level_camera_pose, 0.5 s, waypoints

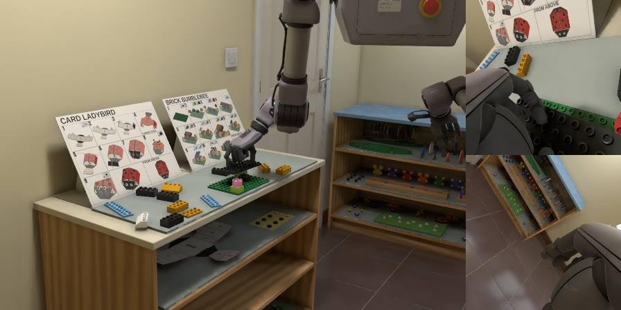R 688 391 1626, 32 95 -1, 34 -10 94, 96, tips 15 -12 123, 26 105 124, 5 106 125, -16 106 122, -40 102 103. L 33 489 1714, 1 100 1, 96 -1 29, 15, tips 15 -25 109, 23 -66 110, 5 -45 63, -12 -42 56, -28 -40 51. Base. Camera 1361, 0 25 97, 100 -1 0
R672598657532595499534490594096t500500500i500500500m500500500r500500500l500500500 L508622678501600501596499529015t500500500i500500500m500500500r500500500l500500500 B500500500

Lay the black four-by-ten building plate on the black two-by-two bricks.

R672597657532595499534489594096 L508622679501600501596499529000t502488496i499510495 B492497509
